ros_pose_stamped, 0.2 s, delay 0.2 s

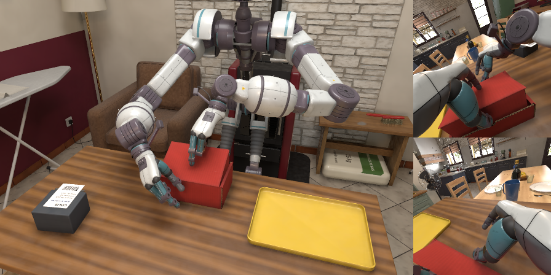R 925 -19 78, -13 67 -73, 98 20 0, 37, tips 21 19 153, 21 98 155, 9 54 93. L 761 -10 130, 10 -17 -98, -99 -2 -10, 50, tips 21 -9 154, 21 -106 155, 9 -54 93. Base. Camera 1627 307 699, -84 -27 -48, -30 95 -1
right_pose: {position: {x: 0.9245, y: -0.0186, z: 0.0776}, orientation: {x: -0.587, y: -0.722, z: -0.234, w: 0.283}}
right_gripper: {position: 0.0369}
right_thumb: {thumb_x: 0.0213, thumb_y: 0.0187, thumb_z: 0.1534}
right_index: {index_x: 0.0212, index_y: 0.0980, index_z: 0.1549}
right_middle: {middle_x: 0.0088, middle_y: 0.0539, middle_z: 0.0926}
left_pose: {position: {x: 0.7608, y: -0.0100, z: 0.1296}, orientation: {x: 0.707, y: -0.701, z: 0.096, w: 0.023}}
left_gripper: {position: 0.0502}
left_thumb: {thumb_x: 0.0208, thumb_y: -0.0094, thumb_z: 0.1535}
left_index: {index_x: 0.0213, index_y: -0.1056, index_z: 0.1548}
left_middle: {middle_x: 0.0087, middle_y: -0.0544, middle_z: 0.0928}
base: {forward: 0.0000, left: 0.0000, turn_left: 0.000}

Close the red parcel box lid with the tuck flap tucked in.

right_pose: {position: {x: 0.9246, y: -0.0187, z: 0.0767}, orientation: {x: -0.588, y: -0.721, z: -0.234, w: 0.283}}
right_gripper: {position: 0.0394}
right_thumb: {thumb_x: 0.0214, thumb_y: 0.0159, thumb_z: 0.1534}
right_index: {index_x: 0.0213, index_y: 0.0973, index_z: 0.1547}
right_middle: {middle_x: 0.0088, middle_y: 0.0545, middle_z: 0.0922}
left_pose: {position: {x: 0.7559, y: -0.0099, z: 0.1200}, orientation: {x: 0.708, y: -0.700, z: 0.083, w: 0.035}}
left_gripper: {position: 0.0343}
left_thumb: {thumb_x: 0.0218, thumb_y: -0.0176, thumb_z: 0.1535}
left_index: {index_x: 0.0222, index_y: -0.0982, index_z: 0.1545}
left_middle: {middle_x: 0.0087, middle_y: -0.0545, middle_z: 0.0898}
base: {forward: 0.0000, left: 0.0001, turn_left: 0.000}
